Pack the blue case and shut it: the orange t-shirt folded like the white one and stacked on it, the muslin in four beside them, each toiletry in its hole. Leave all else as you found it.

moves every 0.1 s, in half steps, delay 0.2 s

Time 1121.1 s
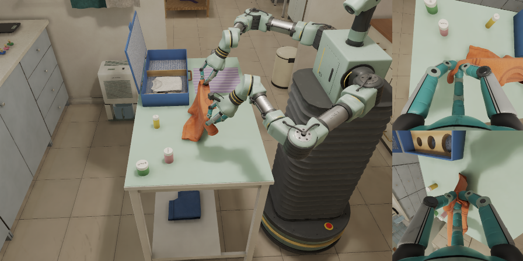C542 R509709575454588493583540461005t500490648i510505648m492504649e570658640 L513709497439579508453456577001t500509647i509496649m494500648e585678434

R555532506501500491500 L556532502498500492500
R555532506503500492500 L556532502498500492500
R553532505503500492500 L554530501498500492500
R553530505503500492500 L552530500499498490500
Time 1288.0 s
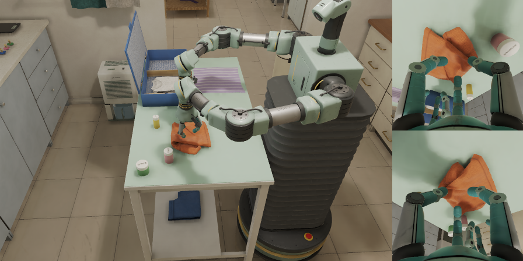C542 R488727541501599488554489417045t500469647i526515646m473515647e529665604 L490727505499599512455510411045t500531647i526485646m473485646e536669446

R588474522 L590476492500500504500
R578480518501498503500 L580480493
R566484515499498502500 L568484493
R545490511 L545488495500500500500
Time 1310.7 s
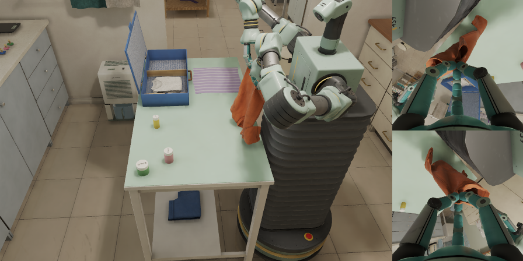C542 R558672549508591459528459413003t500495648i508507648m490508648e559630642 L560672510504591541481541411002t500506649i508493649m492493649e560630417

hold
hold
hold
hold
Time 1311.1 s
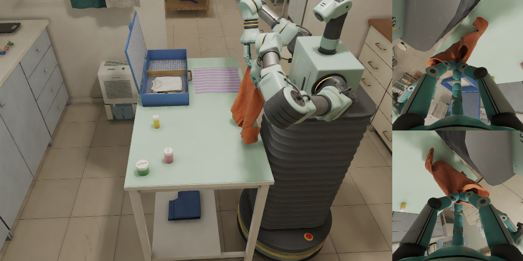C542 R558672549508591459528459413003t500495648i508507648m490508648e559630642 L560672510504591541481541411002t500506649i508493649m492493649e560630417

hold
hold
hold
hold
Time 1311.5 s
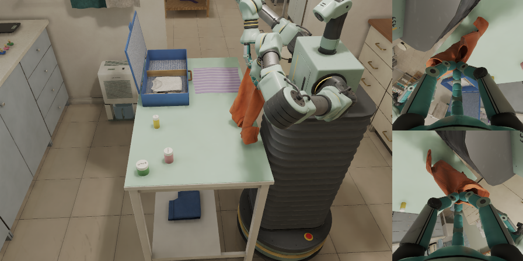C542 R558672549508591459528459413003t500495648i508507648m490508648e559630642 L560672510504591541481541411002t500506649i508493649m492493649e560630417

hold
hold
hold
hold
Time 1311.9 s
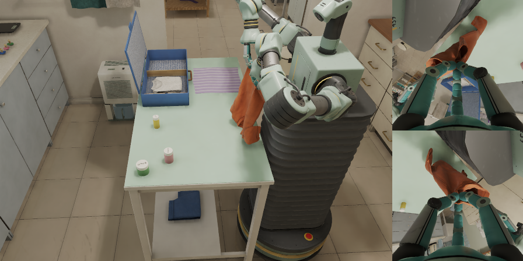C542 R558672549508591459528459413003t500495648i508507648m490508648e559630642 L560672510504591541481541411002t500506649i508493649m492493649e560630417

hold
hold
hold
hold
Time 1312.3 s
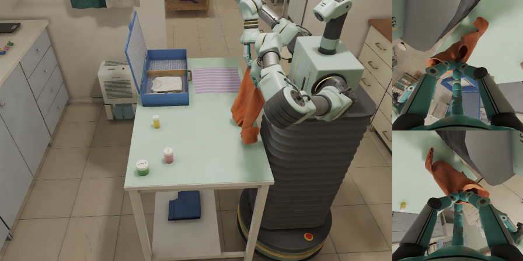C542 R558672549508591459528459413003t500495648i508507648m490508648e559630642 L560672510504591541481541411002t500506649i508493649m492493649e560630417

hold
hold
hold
hold
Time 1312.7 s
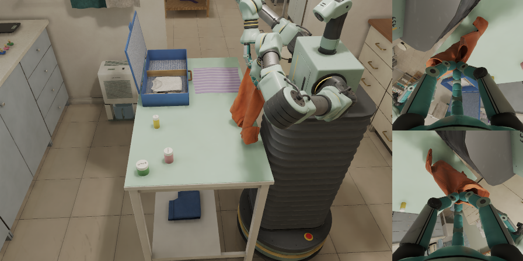C542 R558672549508591459528459413003t500495648i508507648m490508648e559630642 L560672510504591541481541411002t500506649i508493649m492493649e560630417

hold
hold
hold
hold
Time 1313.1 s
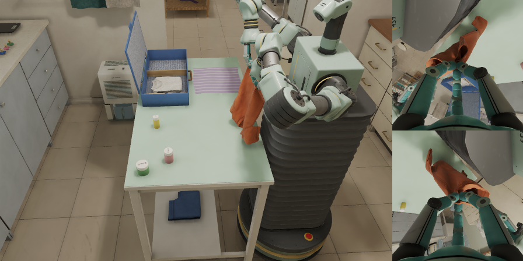C542 R558672549508591459528459413003t500495648i508507648m490508648e559630642 L560672510504591541481541411002t500506649i508493649m492493649e560630417

hold
hold
hold
hold
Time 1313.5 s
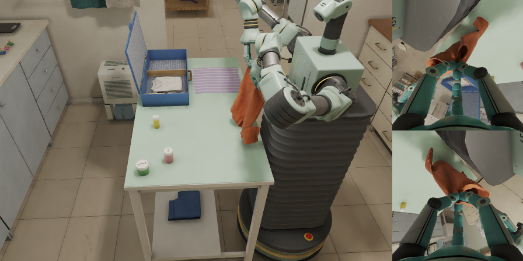C542 R558672549508591459528459413003t500495648i508507648m490508648e559630642 L560672510504591541481541411002t500506649i508493649m492493649e560630417

R496506500 L494504499
R487512499 L487512499
R478520498 L478520498
R473522497 L473524497
R471526498 L471526498
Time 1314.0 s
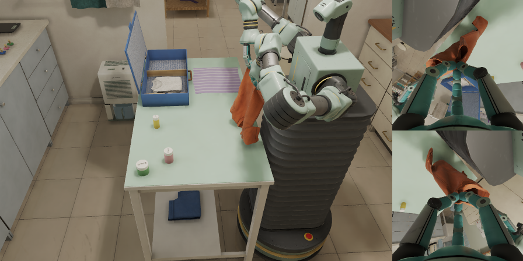C542 R557673549508591459528459413003t500495648i508507648m490508648e558631642 L559673509504591541481541411002t500506649i508493649m492493649e560631416

R469528497 L469528497
R466530498 L466530498
R462532497503500499500 L463532498497500501500
R459536498 L459536498496500500500
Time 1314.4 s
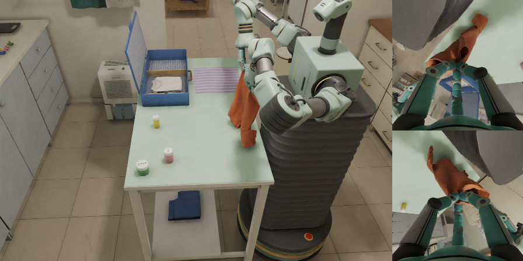C542 R552677549508591459528459413003t500495648i508507648m490508648e556635641 L554677509504591541482541411002t500506649i508493649m492493649e558635416

R455538496506498499500 L456538499494500499500
R453542496507498497500 L452542498495500497500
R449544494508498498500 L450544497495500497500
R447548495508500498500 L447548495493500496500
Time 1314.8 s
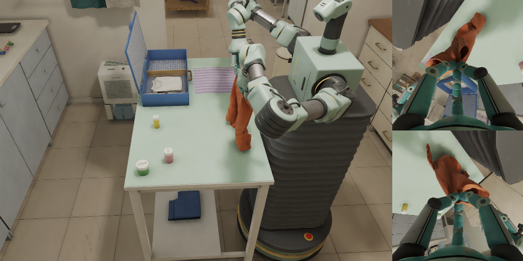C542 R546683548509592461527460413003t500495648i508507648m490508648e552639640 L548683509505592539482540410002t500506649i508493649m492493649e555639417

R444550496508500498500 L444550496492500497500
R441552496508500498500 L441552496492500497500
R438554497508500498500 L438554497492500497500
R437556496508500498500 L437556496492500497500
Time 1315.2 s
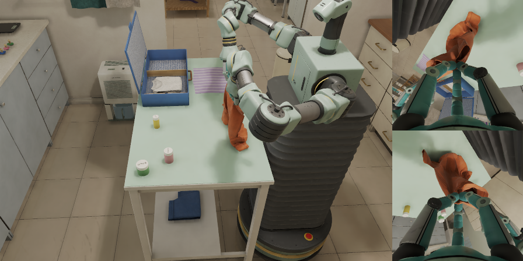C542 R537691548511593465527463411003t500495648i508507648m490508648e548643636 L539691508507593536482537409002t500506649i508493649m492493649e552645420

R435558495508500498500 L437558496492500497500
R435558495508500498500 L437560496492500497500
R435558495508500498500 L434558496492500497500
R435558495508500498500 L434558496492500497500
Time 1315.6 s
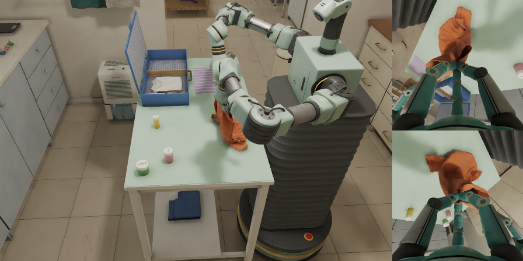C542 R526701547513594469527467410003t500495648i508507648m490508648e543649631 L528701508509594532483533407002t500506649i508493649m492493649e548651424

R437558496508498498500 L434558496492500497500
R435558495507498500500e472534454 L434558496491502499500
R433558494506500501500e473534453 L434558496493502500500
R430560494508500503500e473534448 L432558495493500500500
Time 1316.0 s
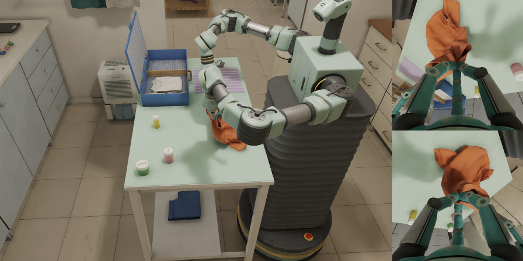C542 R515711547515595474527471408003t500495648i508507648m490508648e538655625 L517711507512595528483529406002t500506649i508493649m492493649e544657429

R430562494 L430560494493500500500
R429560496508500503500 L429562496493500500500
R429558496506500501500 L429560496493500500500
R432556495506500501500 L432558495494500501500
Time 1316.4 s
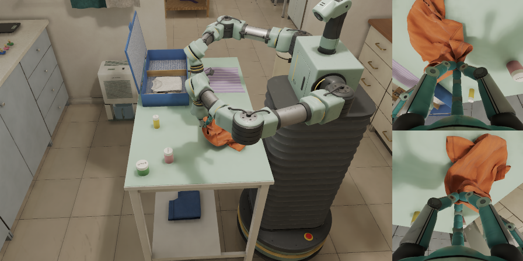C542 R503721546515596478528474407003t500495648i508507648m490508648e534660617 L505721507513596524483526405002t500506649i508493649m492493648e540663436

R437556496506498501500 L435554495494500501500
R441552496506498501500 L441552496493502503500
R447548495506500501500 L446548497
R453544496506500501500 L453544496494500501500
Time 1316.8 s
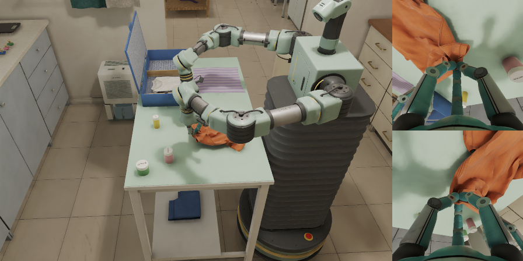C542 R492731545516597481528477407003t500495648i508507648m490508648e531666608 L494731506513597520483522404002t500506649i508493648m492493648e537669444

R460540496505500503500 L459540498494500501500
R466538498505500503500 L466536498493500500500
R471532498505500503500 L472534499
R478528498504500505500 L479530499495500504500
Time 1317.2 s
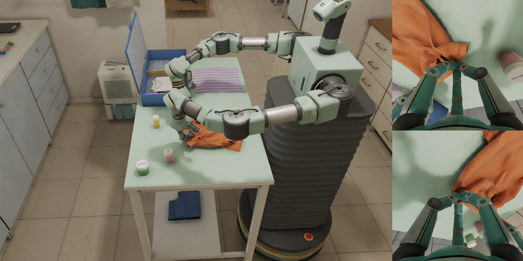C542 R483739545516598484528480406003t500495648i508507648m490508648e529672599 L485739505513598517482520404002t500506649i508493648m492493648e535674454

R484524499 L484526499499500506500
R488520500500500507500 L488520497499500506500
R491518499500500507500 L492516497499500506500
L496510500
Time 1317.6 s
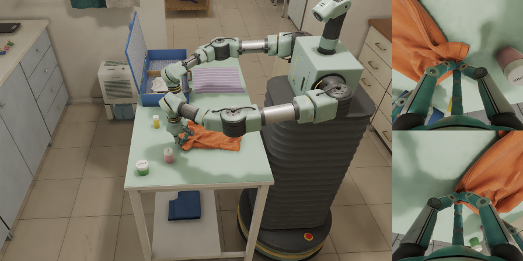C542 R478744545514598487529483406003t500495648i508507648m490508648e528675593 L480745505512598515481517403002t500506649i508493648m492493648e534678460

L500504500500500504500
hold
hold
hold
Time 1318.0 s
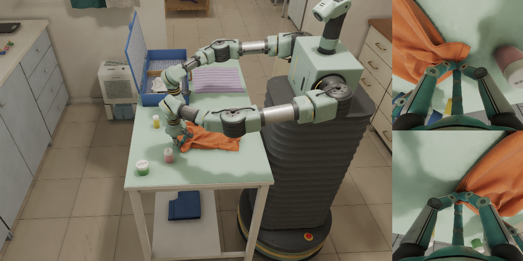C542 R476747545511598487529484406003t500495648i508507648m490508648e528677592 L479747505510599514481516403002t500506649i508493648m492493648e534679461

hold
Rt500507496i491493494m509493494 L503496499t500490495i489508493m511508493
Rt500495498i501498497m500498497 Lt500503497i499502496m500502496
Rt500482499i512505499m490504499 Lt500517498i512495498m488495498
Rt500479500i516508500m486507500 Lt500520499i516493499m484493499
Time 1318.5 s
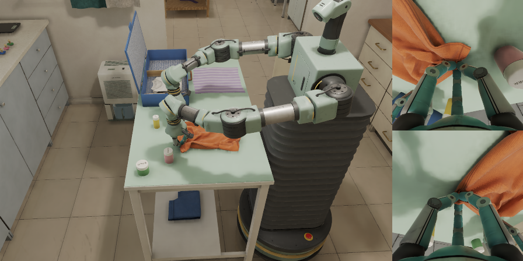C542 R476747545511598487529484406003t500495648i508507648m490508648e528677592 L479747505509599514481516403002t500506649i508493648m492493648e534679461

Rt500482500i515508501m487507501 Lt500518499i515492500m485492500
Rt500492500i508504500m493504500 Lt500509500i508495500m492495500
Lt500503500i503498500m497498500
hold
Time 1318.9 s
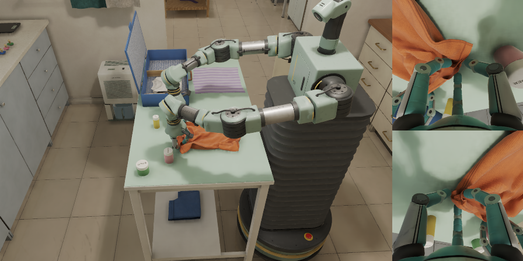C542 R476747545511599487529484406034t500475647i521512647m478513647e528677592 L478747505509599514481516403034t500525647i521488647m479488646e534679461

hold
R503496499
L503496499
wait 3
R502496501
L504494500
hold
L503494499
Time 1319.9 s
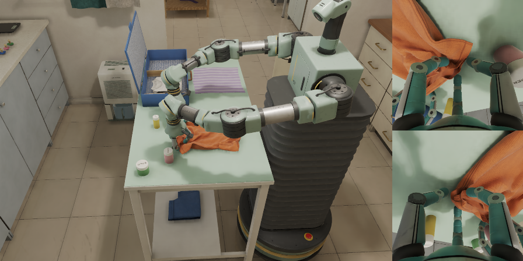C542 R476747545511599487529484406040t500472647i524514646m476514646e528677592 L478747505509599514481516403040t500528647i524486646m476486646e534679461

R503496499 L503496499
hold
R503494499
L503496499
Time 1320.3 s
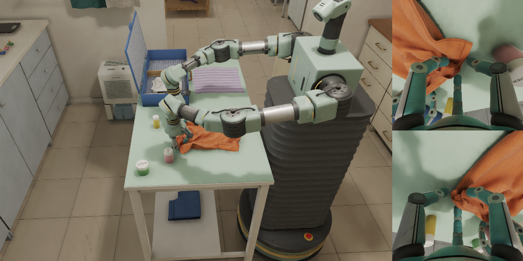C542 R476747545511598487529484406040t500472647i524514646m476514646e528677592 L478747505509599514481516403040t500528647i524486646m476486646e534679461

hold
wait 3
R504488500 L504488500
R504478500 L504478500
R504466500 L504466500
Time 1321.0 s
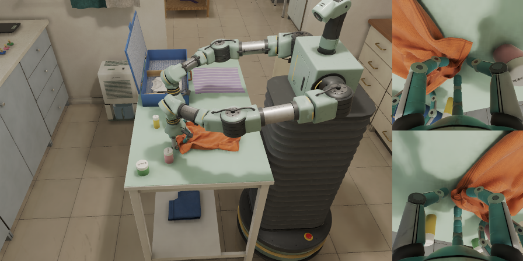C542 R476746544511598487529484406040t500472647i524514646m476514646e528677591 L478747505509599514481516403040t500528647i524486646m476486646e534679461

R504460500 L506460499
R504454500 L506454499
R504448500 L504448498
R504444500500498500500 L503444499500502500500
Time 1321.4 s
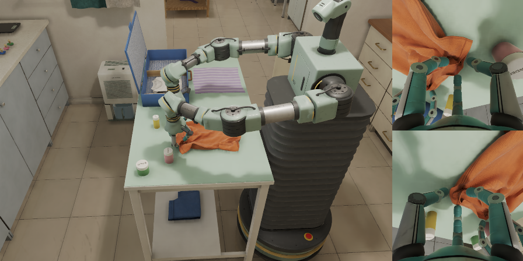C542 R476743545511599487529484406040t500472647i524514646m476514646e528674592 L478743505509599514481516403040t500528647i524486646m476486646e534677461

R504442500499492502500 L506442499500506500500
R511440502499480506500e501466510 L513440499500520504500
R520440505497468508500 L523440498502532508500
R537438509498460511500 L536438494503542511500
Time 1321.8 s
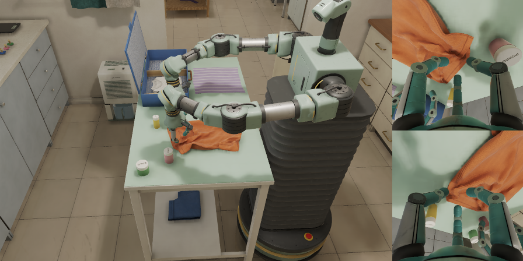C542 R476734544511599487531484406040t500472647i524514646m476514646e528670594 L478734505509599514480516403040t500528647i524486646m476486646e533672460

R551440513497454512500 L552440492501546513500
R567440518497454512500 L568440488501546513500
R581442522497452512500 L581442487501546513500
R590444526498454511500 L592446484503546511500
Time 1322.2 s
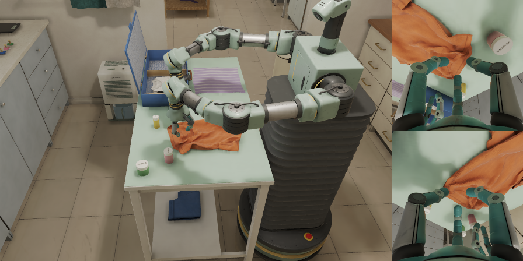C542 R480725546508599487549485414040t500472647i524514646m476514646e529664601 L482725504507599514460515410040t500528647i524486646m476486646e534667452

R596448527498456511500 L599450484501544510500
R599454526496460510500 L602452484501542510500
R599458526496462510500 L602456484502538508500
R595464526497466508500 L599462484500534507500
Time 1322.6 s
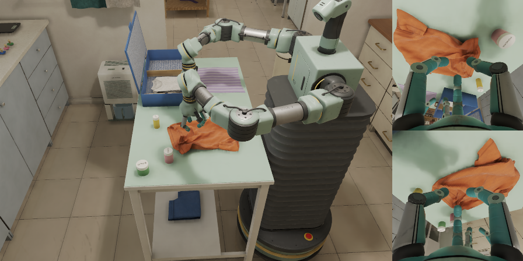C542 R493716549504599488571488430040t500472647i524514646m476514646e533659614 L496716502502599513437512423040t500528647i524486646m476486646e538663439

R590468526499468506500 L594468485501532506500
R581472522500474504500 L581474487501528506500
R568476519498478503500 L568478488502522504500
R545484511499486502500 L546484494501514503500
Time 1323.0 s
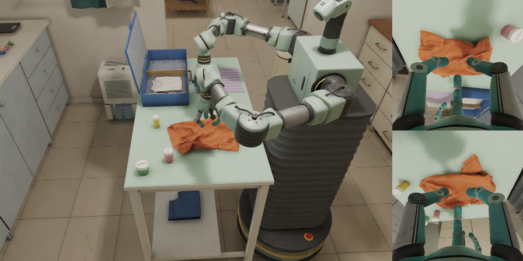C542 R509710553501599487584492446040t500472647i524514646m476514646e538656625 L512710500500599513422508437040t500528647i524486646m476486646e543660429

hold
R509496501 L510496499
hold
hold
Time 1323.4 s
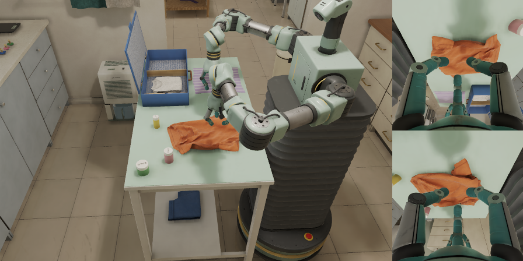C542 R517707556500599486589493455040t500472647i524514646m476514646e541655630 L520707498499599514416507445040t500528647i524486646m476486646e546658425

hold
R504502500500506500500t500496500i504502500m497502500 L508502503500492500500t500504500i504498500m497498500
R506506501501512498500 L513506506498486499500
R508510503501518498500 L517510511499478497500t500503500
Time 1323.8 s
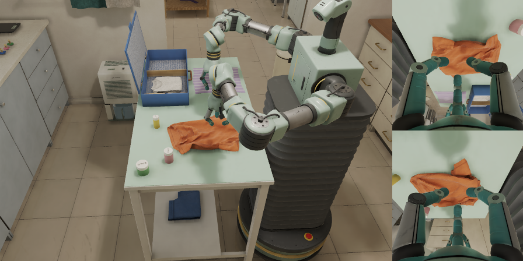C542 R517707556501599486589493455040t500472647i524514646m476514646e541655630 L520708498499599514416507446040t500528647i524486646m476486646e546658425

R509512501501522498500 L520512513499474497500
R509514501503524499500m499500500 L522514514499468497500
R511518502504528498500 L525518516498464496500
R511520502504530498500 L527518517498462496500
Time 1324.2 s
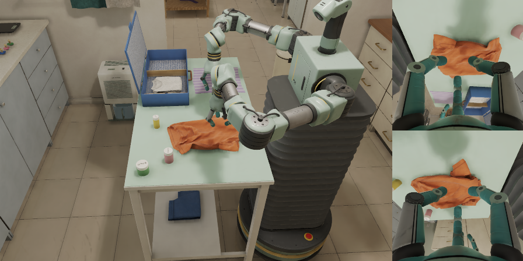C542 R518709556500599486585492448048t500468647i528516646m473516646e541655630 L522709499499599513422507438048t500532647i528484646m473484646e546658425

R511520502502532497500 L529520518498460496500
R512522503502534497500 L531522519498456496500
R512524503502536497500 L532524520498454496500
R512524503502538497500 L532524520498454496500
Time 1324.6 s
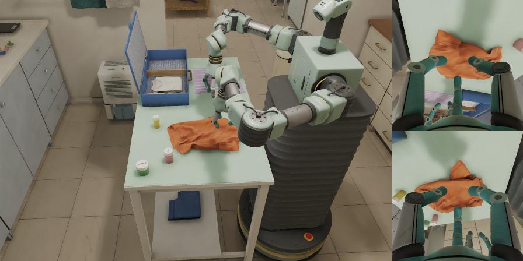C542 R519713556500599488575492435048t500468647i528516646m472516647e541655630 L526713502498599512437508423048t500532647i528484646m473484646e545656427

R512524503504538498500 L534524521499452494500
R512524503504540498500 L534524521499452494500
R512526503504540498500 L534524521499452494500
R513524501502538497500 L534526521498452496500
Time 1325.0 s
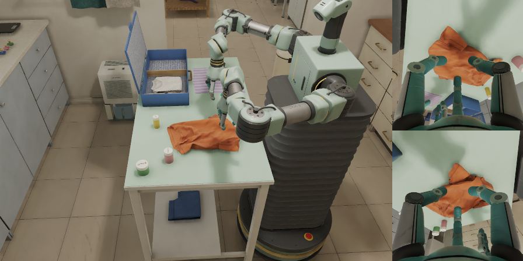C542 R521717557499599490560492420048t500468647i528516646m472516647e541655630 L531717505498599510459508409048t500532647i528484646m473484646e543655430

R513524501502538497500 L532524520498452496500
R512524503502536497500 L532524520498454496500
R511522502502536497500 L531522519499456494500
R511522502502532497500 L529522518499458494500
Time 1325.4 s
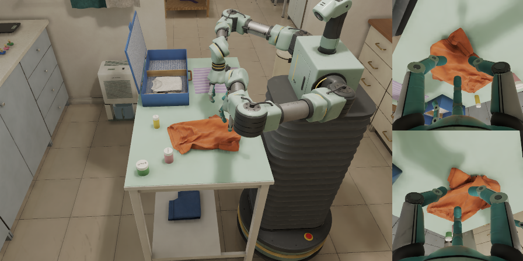C542 R522721557499600492541493409048t500468647i528516646m472516647e541656630 L536721509498600508486508401048t500532647i528484646m473484646e541653435

R511520502502530497500 L527520517498460496500
R511518502502528497500 L525518516498464496500
R509514501504526498500 L524516515498468496500
R509512501504524498500 L520514513499472497500
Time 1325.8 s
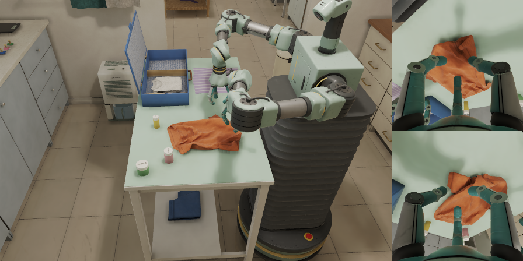C542 R524725558500600493522493403048t500468647i528516646m472516647e541656630 L541725512499600506510507401048t500532647i528484646m473484646e539653439

R507510500503520499500 L518512509499476497500
R506506499500514500500 L513506506500484500500
L508502503500490500500
R503500499
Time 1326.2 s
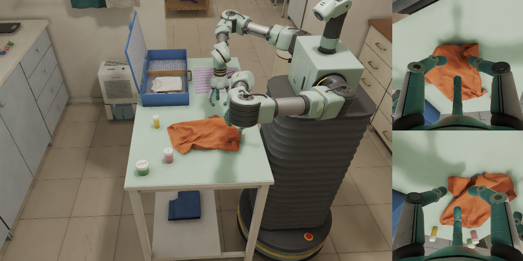C542 R525728558500600495508495401048t500468647i528516646m472516647e540657629 L544728514500600505527505404048t500532647i528484646m473484646e538652443

hold
hold
hold
hold
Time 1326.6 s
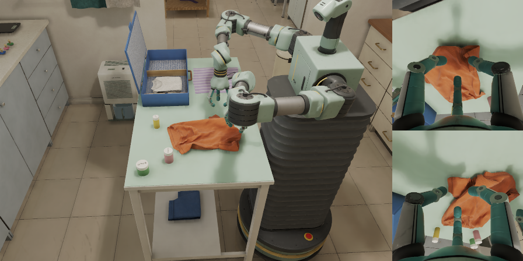C542 R525729558500600494505494400048t500468647i528516646m472516647e540657629 L545729515500600505531505405048t500532647i528484646m473484646e537652444

R504510498 L504510500
R503522495 L505524503
R504538493 L507538504
R503548492 L506546506
R505554492 L507554504
R505556492 L507556504e495558504
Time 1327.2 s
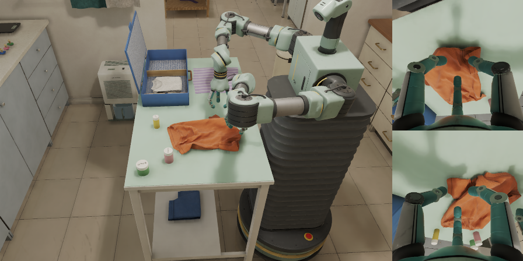C542 R525732558500600494505494400048t500468647i528516646m472516647e540659628 L545732515500600505531505405048t500532647i528484646m473484646e537655445

R504554493 L506556501
R502552497 L504552500
R501544498 L503544499
R503538499 L503538499
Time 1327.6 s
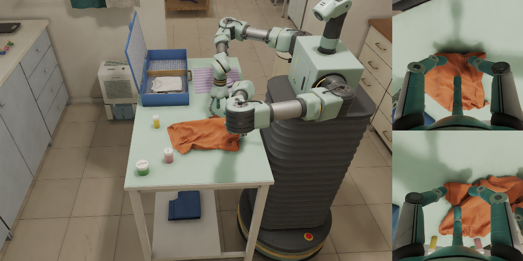C542 R526741557500600494505494400048t500468647i528516646m472516647e539666627 L546741516500600505531505405048t500532647i528484646m473484646e536663446

R503530499 L503530499
R503522499 L503522499
L503512499
hold
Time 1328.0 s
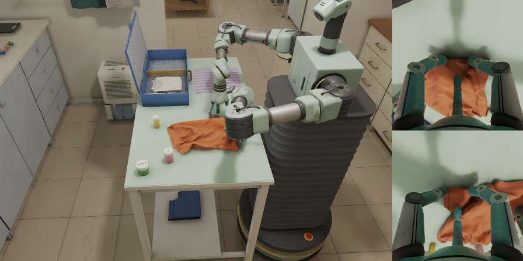C542 R526748557500600494505494400048t500468647i528516646m472516647e539671626 L546748516500600505531505405048t500532647i528484646m473484646e536669447

hold
hold
Rt500505500i497498500m503498500 Lt500496500i497502500m503502500
Ri496498500m504498500 Lt500495500i496502500m504502500
Rt500505500i496498500m504498500 Lt500495500i496502500m504502500
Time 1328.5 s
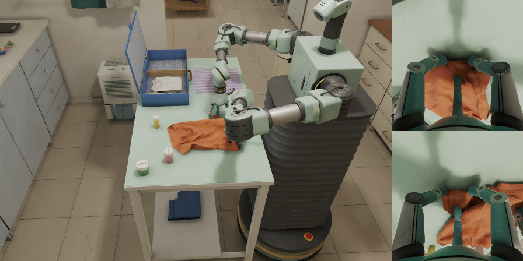C542 R526750557500600494505494400048t500468647i528516646m472516647e539672626 L546750516500600505531505405048t500532647i528484646m473484646e536671447

Rt500505500i496498500m504498500 Lt500495500i496502500m504502500
Rt500505500i496498500m504498500 Lt500495500i496502500m504503500
Rt500505500i496498500m504498500 Lt500495500i496502500m504503500
Rt500505500i496498500m504497500 Lt500495500i496502500m504503500
